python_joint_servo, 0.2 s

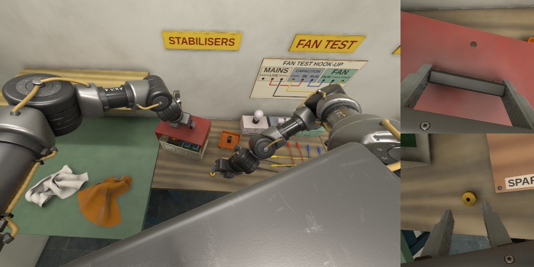R joints 57 48 -121 121 -11 -45 -30, 332 -201 66, 27 32 -91, -37 -83 -41, 37. L joints 85 -8 -111 76 -51 -17 -48, 559 -115 210, 32 -27 -91, -65 -76 0, 90. Torso joints 910. Base. Head -22 57. Camera 116 -26 793, 51 -20 -83, -37 -93 0
right.servo_j([0.992, 0.833, -2.113, 2.112, -0.188, -0.786, -0.516])
right.gripper.move(0.037)
left.servo_j([1.492, -0.139, -1.934, 1.328, -0.895, -0.293, -0.839])
left.gripper.move(0.090)
torso.move(0.910)
base.move(0.000, 0.000, 0.000)
head.move(-0.376, 0.986)

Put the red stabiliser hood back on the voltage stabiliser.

right.servo_j([1.005, 0.814, -2.115, 2.105, -0.232, -0.790, -0.467])
right.gripper.move(0.038)
left.servo_j([1.490, -0.137, -1.935, 1.332, -0.893, -0.297, -0.839])
left.gripper.move(0.080)
